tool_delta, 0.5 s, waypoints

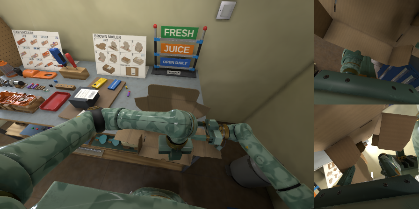R 153 466 236, -98 13 13, -16 -28 -95, 70. L 57 475 121, -3 99 -16, 100 4 1, 0. Base. Head 8 50. Camera 1336, 0 77 64, 100 0 0

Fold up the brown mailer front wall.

R504500501500501502499 L471515532501491496500 B500500500
